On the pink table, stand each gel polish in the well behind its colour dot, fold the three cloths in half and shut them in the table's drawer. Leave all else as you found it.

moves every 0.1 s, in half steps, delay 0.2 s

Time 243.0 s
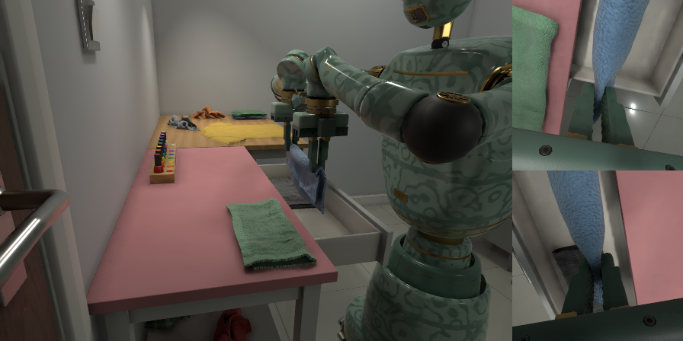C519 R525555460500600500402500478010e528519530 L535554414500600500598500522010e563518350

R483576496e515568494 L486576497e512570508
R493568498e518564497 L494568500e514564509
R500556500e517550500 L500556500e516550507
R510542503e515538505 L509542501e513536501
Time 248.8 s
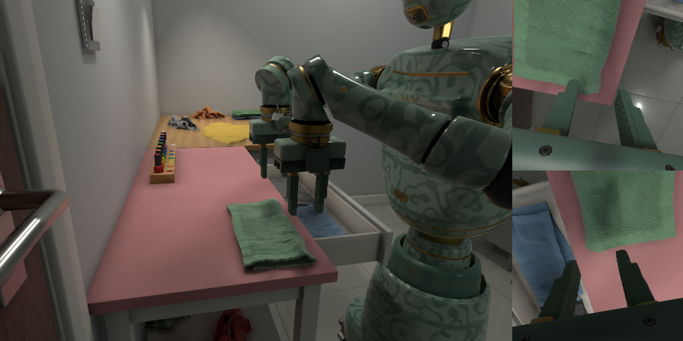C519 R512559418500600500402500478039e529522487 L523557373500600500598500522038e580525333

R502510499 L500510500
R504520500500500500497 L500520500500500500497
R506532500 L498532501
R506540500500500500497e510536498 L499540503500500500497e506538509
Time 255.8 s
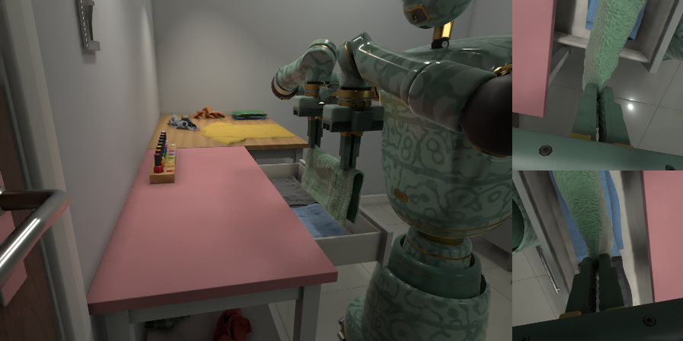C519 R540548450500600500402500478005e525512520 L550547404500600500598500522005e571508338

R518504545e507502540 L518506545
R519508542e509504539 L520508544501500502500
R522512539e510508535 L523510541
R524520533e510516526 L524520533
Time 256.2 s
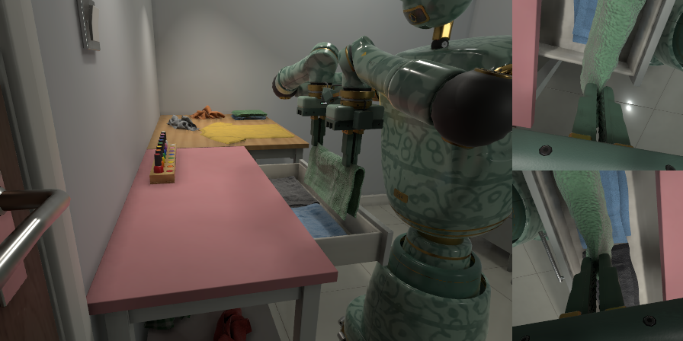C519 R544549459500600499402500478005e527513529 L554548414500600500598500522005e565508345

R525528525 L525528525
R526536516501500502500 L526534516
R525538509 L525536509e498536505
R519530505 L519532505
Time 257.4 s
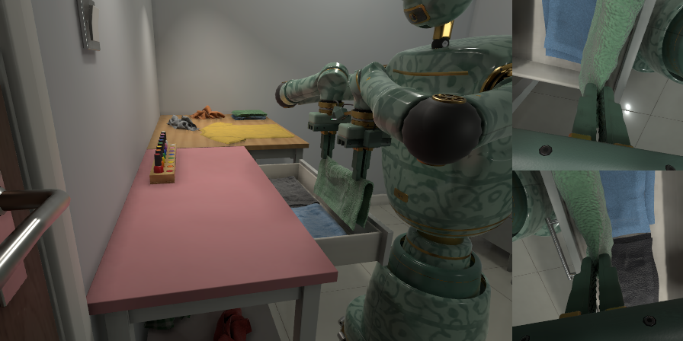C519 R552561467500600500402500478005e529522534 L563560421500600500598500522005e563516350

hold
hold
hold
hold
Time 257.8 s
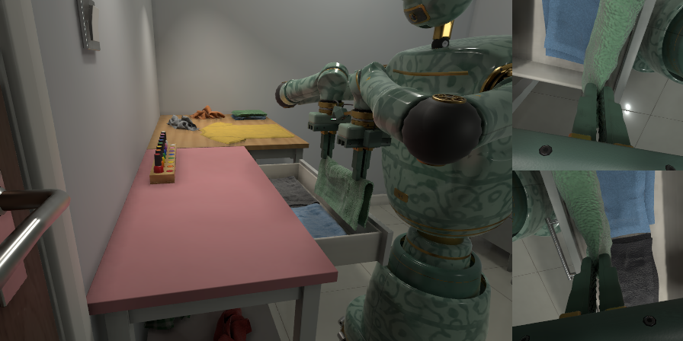C519 R552561467500600500402500478005e529522534 L563560421500600500598500522005e563516350

hold
hold
hold
hold
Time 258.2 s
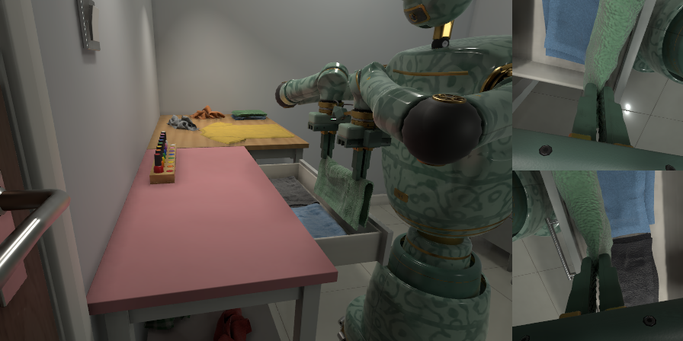C519 R552561467500600500402500478005e529522534 L562560421500600500598500522005e563516350

hold
hold
hold
hold
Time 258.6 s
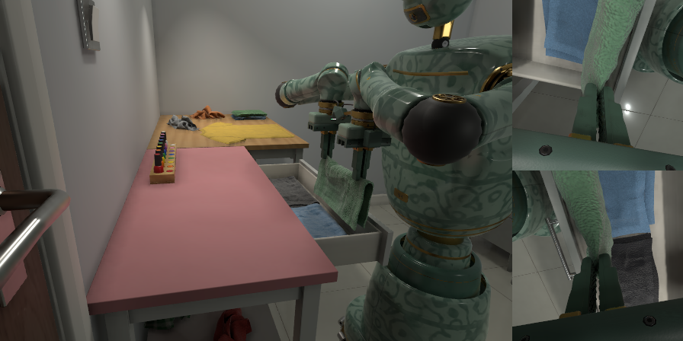C519 R552561467500600500402500478005e529522534 L562560421500600500598500522005e563516350

hold
hold
R507506502 L508506503
R512514504 L514512503
R514524503 L517522504
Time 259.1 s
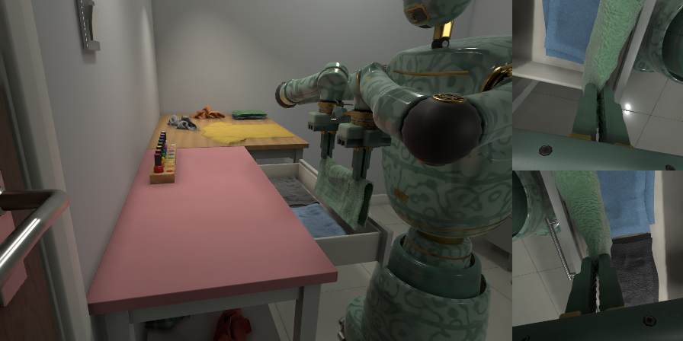C519 R552561467500600500402500478005e529522534 L563560421500600500598500522005e562517350

R512530502 L512530504
R502534499e510538503 L503534501
R490534497e512540504 L492534497
R481534497e513536506 L483534496
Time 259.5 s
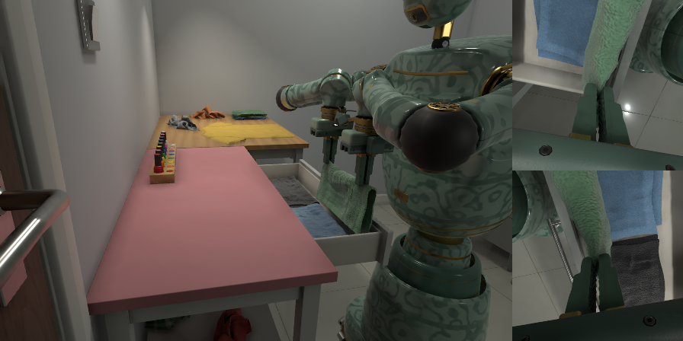C519 R555566467500600500402500478005e531528534 L565565422500600500598500522005e563522351

R479530495e511532506 L479530495
R477528496e513530506 L476530494
R474528495 L476528493
R474528495 L474528493
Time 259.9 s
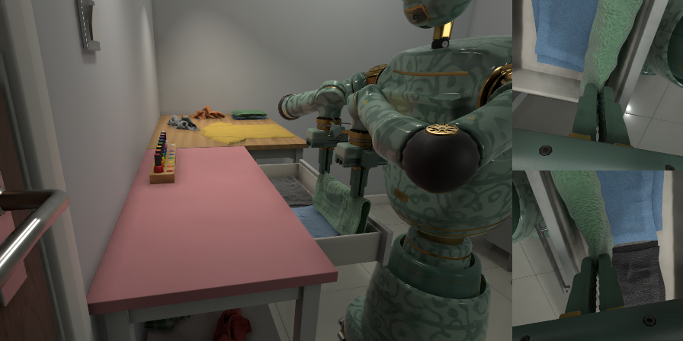C519 R551573466500600500402500478005e533534535 L562572421500600500598500522005e565527350

R474528493 L474528493
R474528493 L474528493e513534501
R474528495 L474528493
R476528494 L476528494
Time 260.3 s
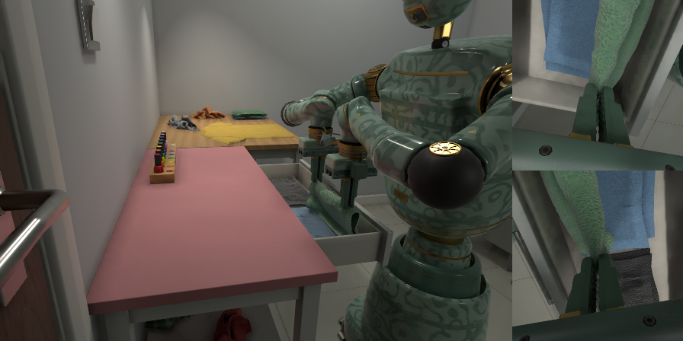C519 R545580465500600500402500478005e536541536 L555579420500600500598500522005e568535349

R476528494 L476528494
R476528494 L476530494
R474528493e515528494 L474530495
R474528493e514528492 L474528495
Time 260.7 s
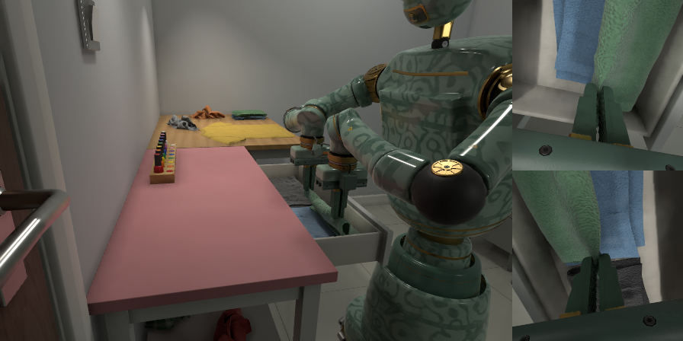C519 R539586464500600500402500478005e538546535 L550585418500600500598500522005e570541350

R474528495e512524493 L474528493
R474528495e512522493 L474528493
R476524494 L476526494
R481520495 L481520495
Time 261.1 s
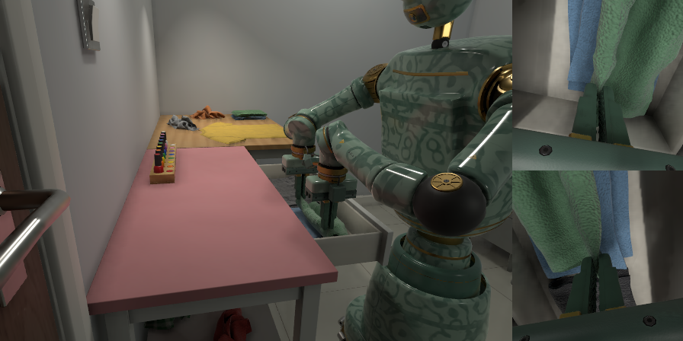C519 R534593462500600500402500478005e541551534 L544592417500600500598500522005e572545351

R486514497 L488514496
L493506498
hold
R500498500
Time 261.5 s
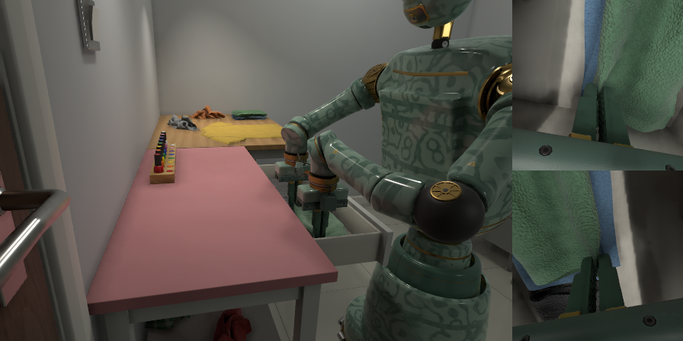C519 R530597462500600500403500478005e542553533 L540596416500600500598500522005e573548352

L503500501
hold
hold
hold
hold
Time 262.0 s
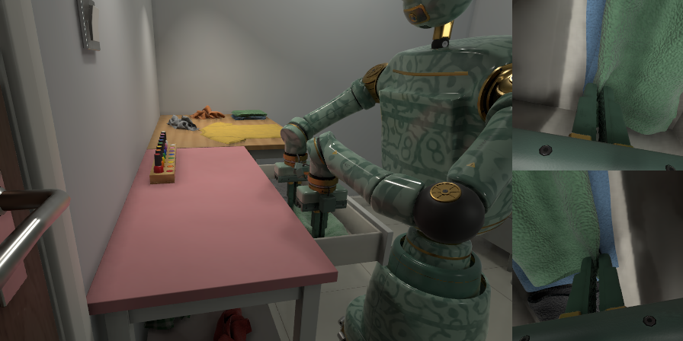C519 R530597462500600500402500478005e542553533 L540596416500600500598500522005e573548352

L500498500
R497496499 L496494500
R492492497 L491490499
R486488497 L486488497
R483484496 L483486496
R485480495 L485482495
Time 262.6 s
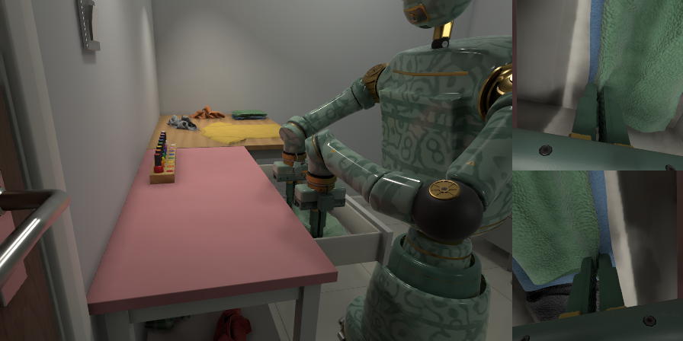C519 R528596461500600500402500478005e541552532 L538594416500600500598500522005e572546353

R488478496 L488478496
R490478497 L490476497
R490476497 L490476497
R493476498 L491476499
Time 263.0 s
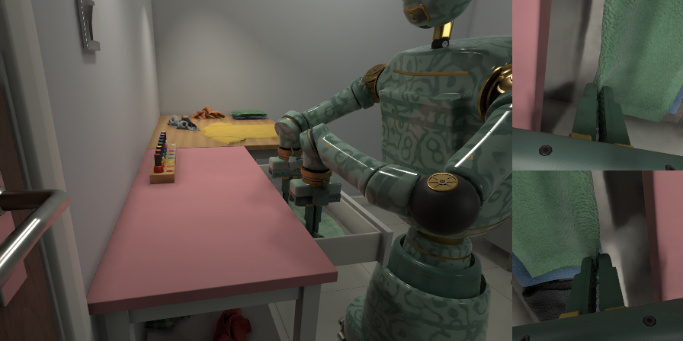C519 R525591460500600500402500478005e539549531 L535590415500600500598500522005e570543352

R496476500 L494476500
R498476501 L497476499
R497476499 L499476498e496490500
R499480498 L499480498
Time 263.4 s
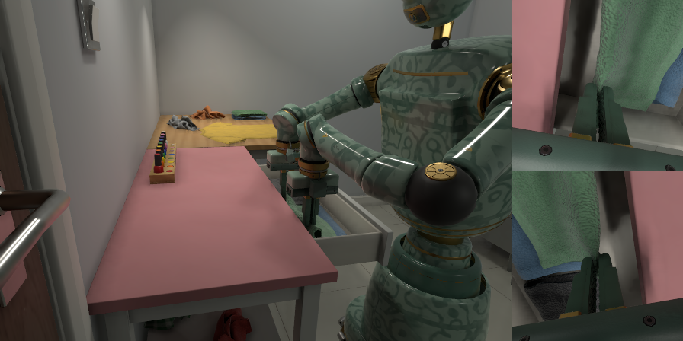C519 R523587460500600500402500478005e537546531 L533586415500600500598500522005e569540352

R500486500 L500486500
R501492502 L500492500
hold
hold
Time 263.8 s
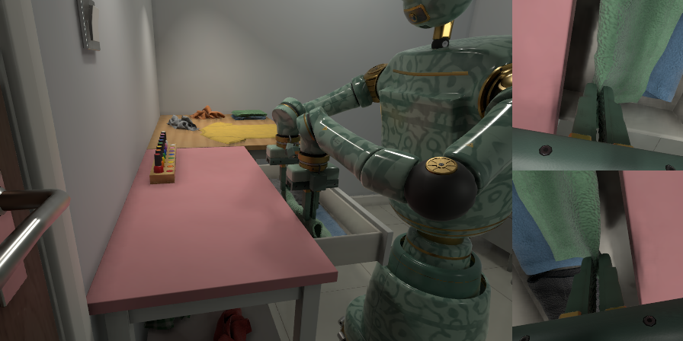C519 R523583460500600500402500478005e535543531 L533582415500600500598500522005e568538352

hold
R504486500 L503486501
R507470502501500497500e491482499 L507470502501500497500
R512454502500500496500 L512454504500500496500
R516446502500500496500 L515446505500500496500
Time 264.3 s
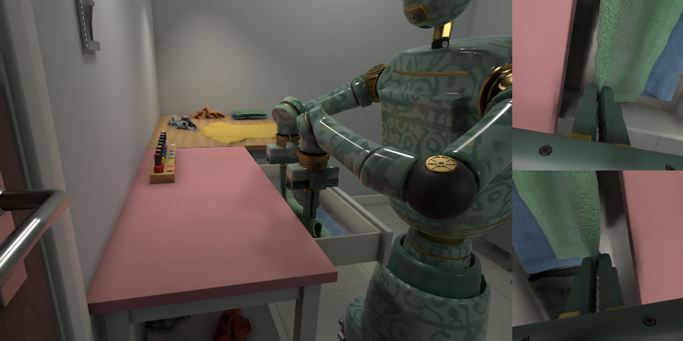C519 R523582460500600500402500478005e535542531 L533581415500600500598500522005e567537352

R522444506502500495500 L519444505502500495500
R529446508502500493500 L528444506502500493500
R535450508503500490500 L535450508501500491500
R542454509503500490500 L542454509503500490500
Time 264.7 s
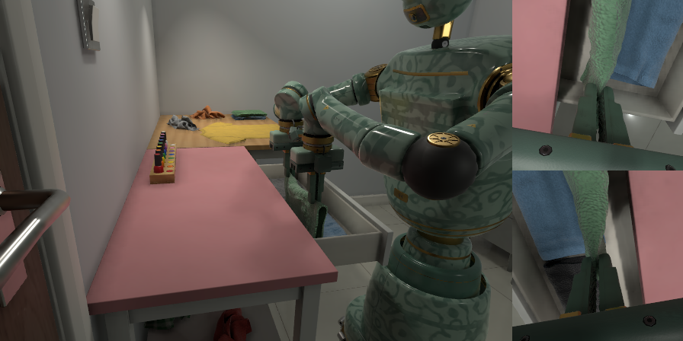C519 R526572461503600501402503478005e531533531 L536571416503600501598497522005e565528350

R547458509502500488500 L545460510503500490500
R552462512502500488500e495470504 L549462511502500488500e497472497
R553466513502500488500e497474503 L553464513502500488500
R555468513504500488500e497474503 L555468513504500488500
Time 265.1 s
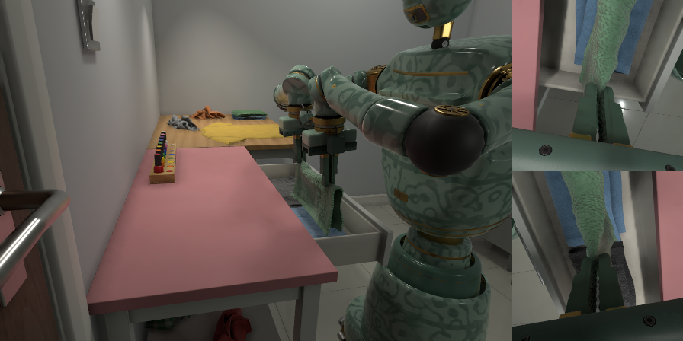C519 R535562463509600502403509478005e529523533 L545561417509600502597491522005e564519349

R556474512504500488500 L555472513504500488500
R558480511502500488500 L557478514502500488500
R559486513502500488500 L560484515502500488500
R562490514503500490500 L562490516503500490500
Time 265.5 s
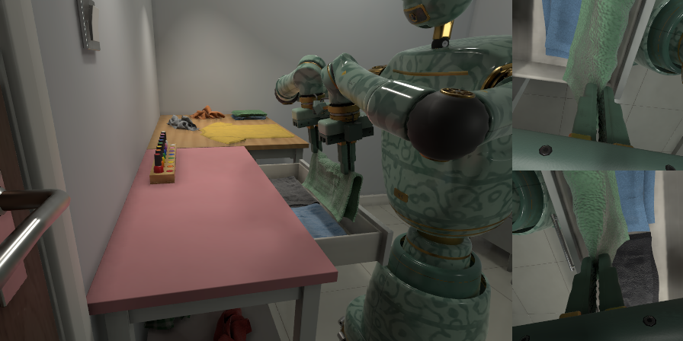C519 R548555466518598504404518479005e529517534 L558554420518598504596482521005e563512349

R563492514503500490500 L562494514503500490500e497504503
R559494513503500490500 L559494513502500488500
R548496511503500490500 L548496511503500490500
R533498508502500493500e499508498 L533496508502500495500
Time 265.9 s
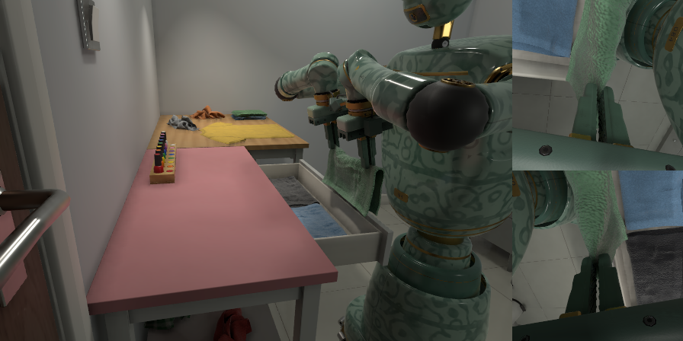C519 R560553468524597505405524479005e528515534 L570552423524597505595476521005e563512349

R517498504 L519498503
L505498502501500497500
hold
L500500500
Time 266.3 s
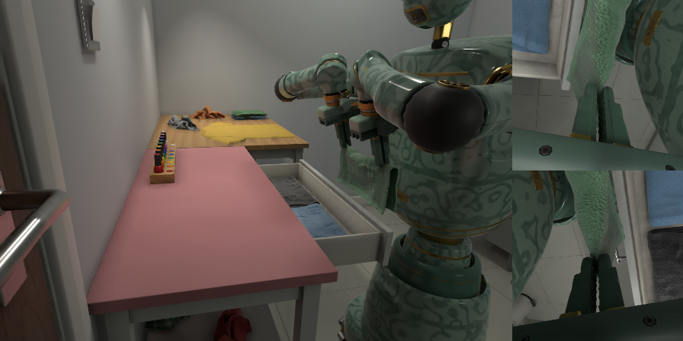C519 R567553470528596506407529479005e528516534 L577551425528596506593471521005e562512350

hold
hold
hold
hold
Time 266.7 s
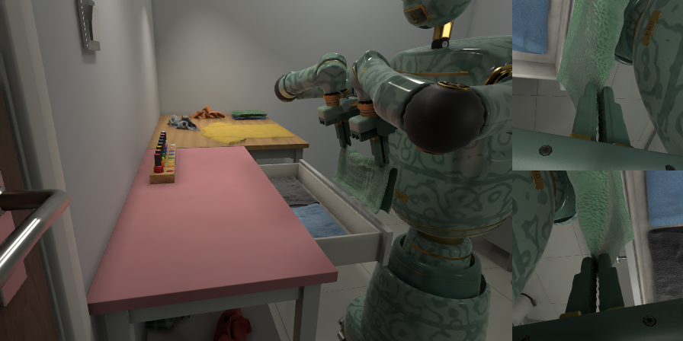C519 R567552470528596506407529479005e528516534 L577551425529595507593470521005e562512350

hold
hold
R503500501
hold
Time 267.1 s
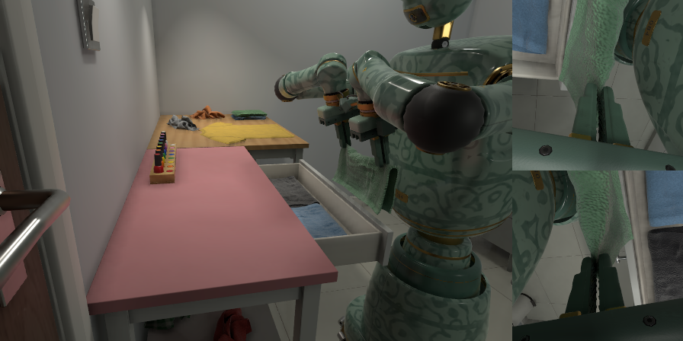C519 R567552470528596506407529479005e528516534 L577551425529595507593470521005e562512350

hold
hold
hold
hold
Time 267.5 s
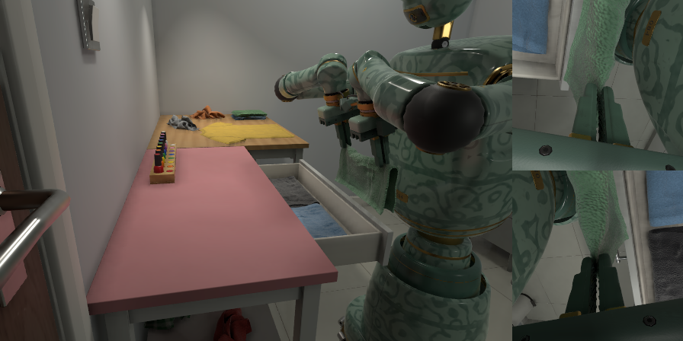C519 R567553470528596506407529479005e528516534 L577551425529595507593470521005e562512350

hold
hold
hold
hold
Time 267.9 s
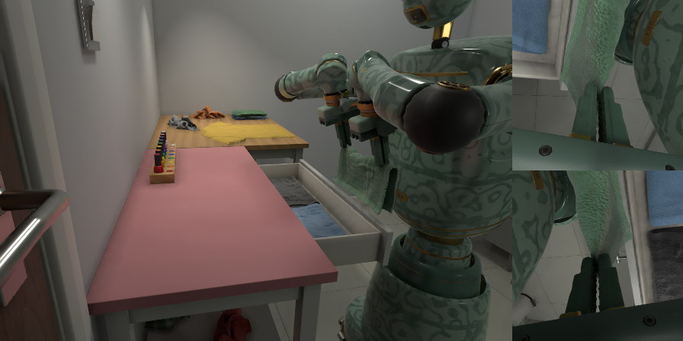C519 R567553470528596506407529479005e528516534 L577551425529595507593470521005e562512350

hold
hold
hold
hold
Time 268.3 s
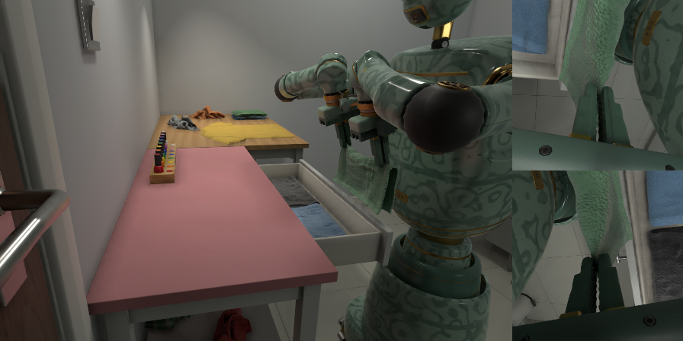C519 R567553470528596506407529479005e528516534 L577551425529595507593470521005e562512350

hold
hold
hold
hold
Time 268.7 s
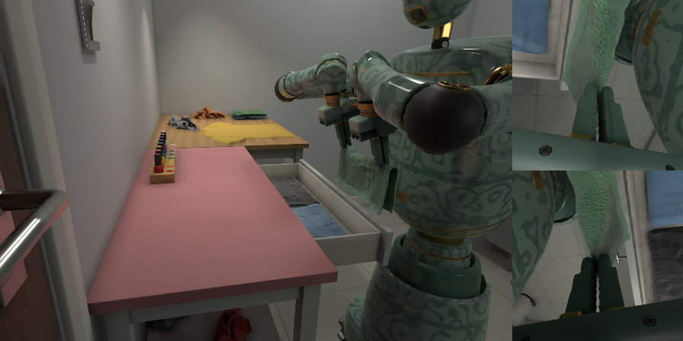C519 R567553470528596506407529479005e528516534 L577551425529595507593470521005e562512350

hold
R512500502500500496500 L512500502501500497500
R521502505503500490500 L522502506502500493500
R528508506504500488500 L531508507502500488500
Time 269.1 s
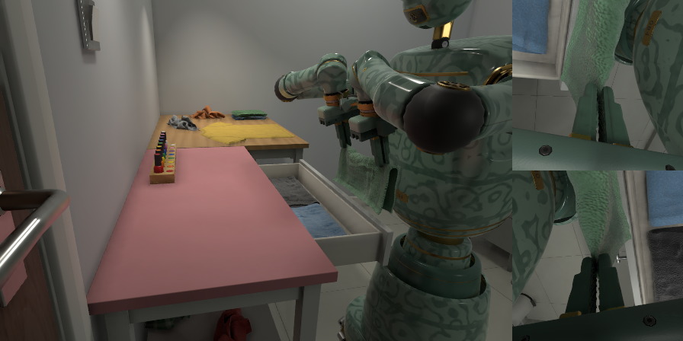C519 R567553470529596506407529479005e528516534 L577551425529595507593470521005e562512350

R533516506502500488500 L533514508504500488500
R526524505501500491500 L526524505503500490500
R514532503502500495500 L514534503
R505538502501500497500 L505538502501500497500e507542502
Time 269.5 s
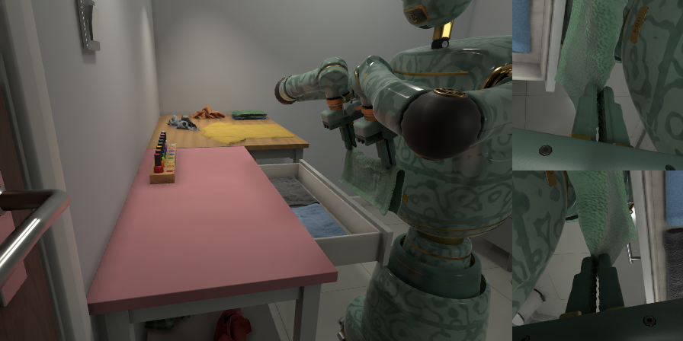C519 R573555471536593508409537480005e529521534 L583554426536593509591463520005e562517350

R500538500 L500538500e509542501
R493538498 L495538498500500500500e510534498
R488536496 L488536496e510528498
R480530497499500503500 L479530495499500503500e509522496
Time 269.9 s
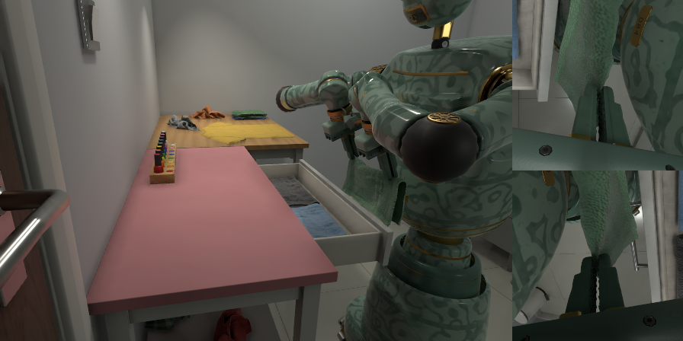C519 R574563471538592509410539480005e531528535 L584562426538592509590461520005e564525350

R473524496500500504500 L474526493
R469520493500500504500e505518502 L468522491500500504500
R466518490500500504500 L467520492500500504500
R467520492498500505500 L467518492498500505500
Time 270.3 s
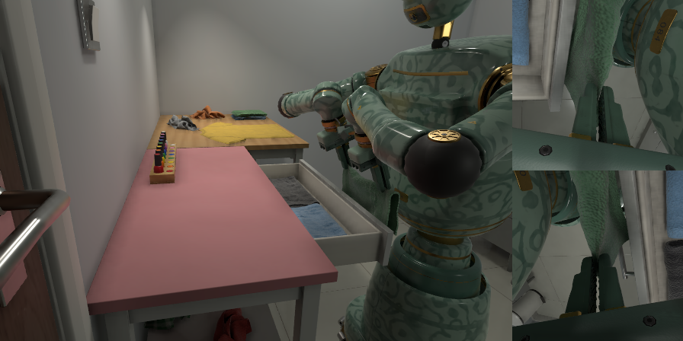C519 R570569471537593508410538480005e532531536 L580568425537592509590462520005e566529350

R467520492498500505500 L467520492498500505500
R467520494500500504500 L469522493498500505500
R469522493500500504500 L469524493498500505500
R471526492498500507500 L471524492500500506500
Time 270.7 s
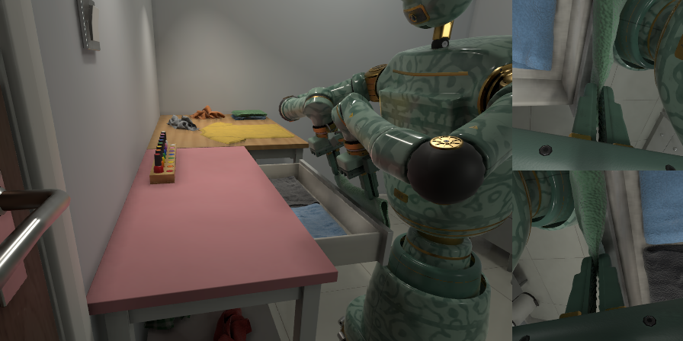C519 R561574469534594508409535479005e533535536 L571573423534594508591465520005e567531349

R472528494497500508500 L472526494500500506500
R474528493498500507500 L474528493498500507500
R474530495498500507500 L474530495497500508500e509526505
R476532494497500510500 L476532494497500510500
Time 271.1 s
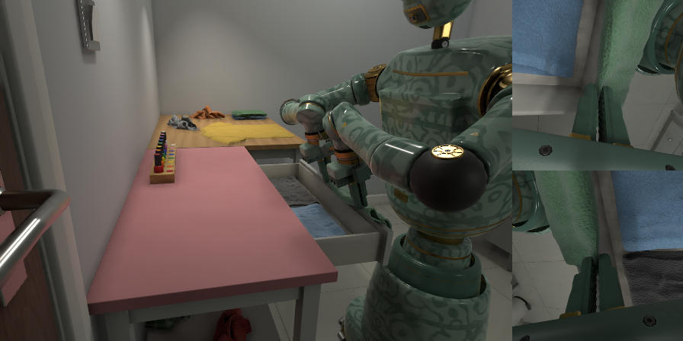C519 R556579467531595507407531479005e534537536 L566578422531595507593468520005e568534349

R479532495497500510500e515530500 L479534495497500510500
R476532494497500510500e514532499 L479532495497500510500
R474532495498500512500 L476530494498500512500
R472526494497500514500 L471526492499500513500
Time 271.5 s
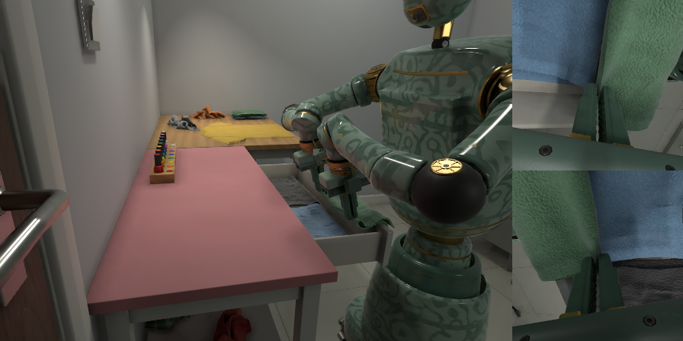C519 R550587466525597506406525479005e538544535 L560586421525597505594475521005e570540350

R468522491497500514500 L467522492497500514500
R464518491495500515500 L465518492496500517500
R460514492496500517500 L462516491496500517500
R460510492496502517500 L460512490496500517500
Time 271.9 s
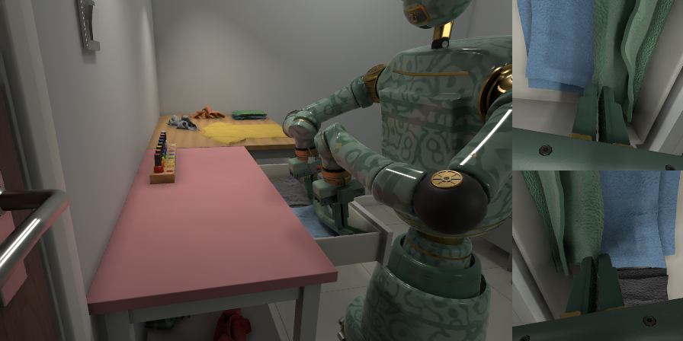C519 R544592465517598504404517478005e539547535 L554591419517598504596483521005e571543350

R460510490496502517500 L460508490496500517500
R460508490497500514500e508516493 L460506490497500514500
R460506492498500512500 L462506491498500512500
R469504493498500507500 L471506492
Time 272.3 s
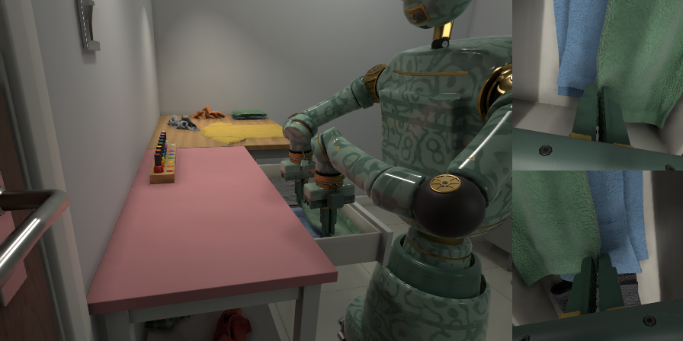C519 R534596462504600501402504479005e541551534 L544594417504600501598496522005e572545351

R481502495 L481502495
L490500497
R497500499
hold
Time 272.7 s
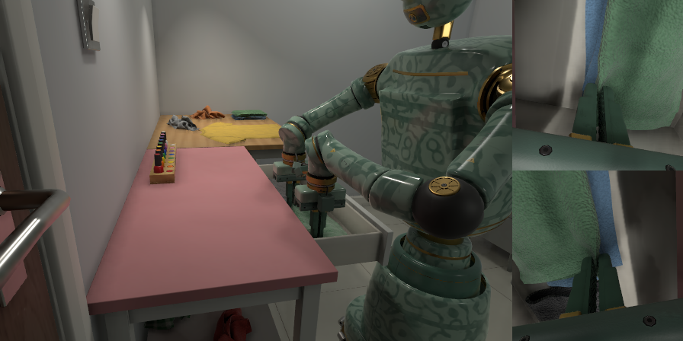C519 R528596461500600500402500478005e541551532 L538595416500600500598500522005e572545352

hold
R505484502 L505484502
R510466503501500497500 L510468503499500498500e492484497
R517452504502500495500 L515452505500500496500
